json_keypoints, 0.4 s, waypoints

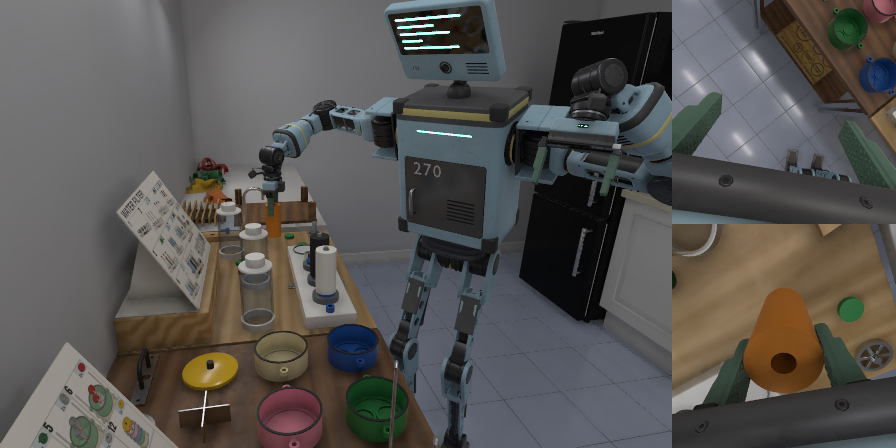R 224 -611 150, 0 -1 -100, -85 -52 0, 56. L 395 391 456, 44 -1 -90, 0 -100 1, 110. Base. Camera 1313 535 654, -75 -58 -33, -62 79 1
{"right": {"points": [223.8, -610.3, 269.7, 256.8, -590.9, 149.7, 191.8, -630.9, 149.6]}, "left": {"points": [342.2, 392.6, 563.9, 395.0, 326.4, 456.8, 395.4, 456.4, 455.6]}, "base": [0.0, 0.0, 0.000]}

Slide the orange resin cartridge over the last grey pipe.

{"right": {"points": [267.0, -491.4, 356.5, 293.2, -467.5, 236.6, 241.8, -515.9, 236.5]}, "left": {"points": [342.5, 393.0, 563.4, 395.2, 326.8, 456.3, 395.7, 456.8, 455.1]}, "base": [0.2, -0.1, 0.000]}
